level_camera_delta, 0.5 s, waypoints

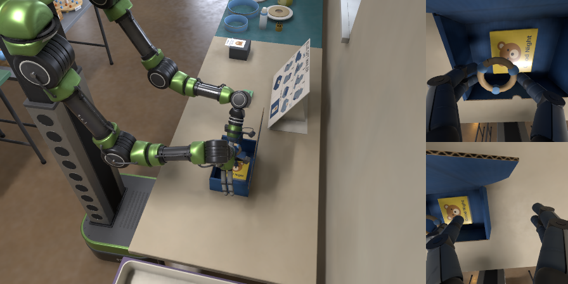R 63 1072 752, 19 98 -6, -23 -2 -97, 120, tips 0 -69 146, 12 68 147, -12 68 147. L 80 1142 955, 2 100 1, -37 1 -93, 65, tips 0 43 145, 12 -40 147, -12 -40 146. Base. Camera 1243, -1 75 66, 100 1 0

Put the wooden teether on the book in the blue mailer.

R500500500500500500499t500500500i500500500m500499500 L500561500500500500485t500488499i500509499m500509499 B500500500
